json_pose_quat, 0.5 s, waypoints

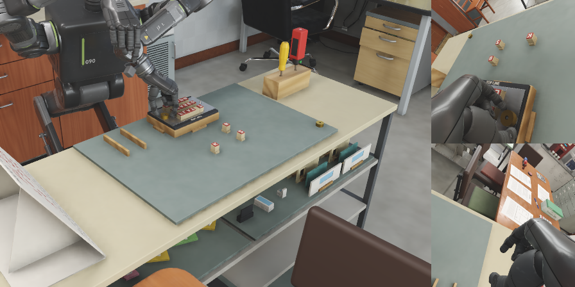R 609 -103 323, 0 0 -100, 100 0 0, 21, tips 15 22 124, 15 72 126, 6 43 74, -10 40 66, -22 39 60. L 502 49 65, 0 0 -100, -56 -83 0, 18, tips 15 -24 124, 15 -70 126, 7 -43 74, -10 -40 66, -22 -39 59. Base. Camera 1717 -582 793, -71 48 -52, 54 84 4
{"right": {"position": [0.609, -0.103, 0.323], "rotation": [0.001, -0.705, -0.709, 0.001], "gripper": 0.021, "thumb": [0.015, 0.022, 0.124], "index": [0.015, 0.072, 0.126], "middle": [0.006, 0.043, 0.074], "ring": [-0.010, 0.040, 0.066], "little": [-0.022, 0.039, 0.060]}, "left": {"position": [0.502, 0.049, 0.065], "rotation": [0.001, 0.956, -0.293, 0.000], "gripper": 0.018, "thumb": [0.015, -0.024, 0.124], "index": [0.015, -0.070, 0.126], "middle": [0.007, -0.043, 0.074], "ring": [-0.010, -0.040, 0.066], "little": [-0.022, -0.039, 0.059]}, "base": [0.000, 0.000, 0.000]}

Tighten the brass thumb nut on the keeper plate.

{"right": {"rotation": [0.001, -0.704, -0.710, -0.002], "gripper": 0.022, "thumb": [0.015, 0.021, 0.124], "middle": [0.007, 0.043, 0.073], "little": [-0.021, 0.039, 0.060]}, "left": {"position": [0.502, 0.049, 0.063], "rotation": [0.001, 0.955, -0.295, -0.001], "gripper": 0.011, "thumb": [0.015, -0.027, 0.124], "index": [0.015, -0.064, 0.126], "little": [-0.021, -0.039, 0.059]}}
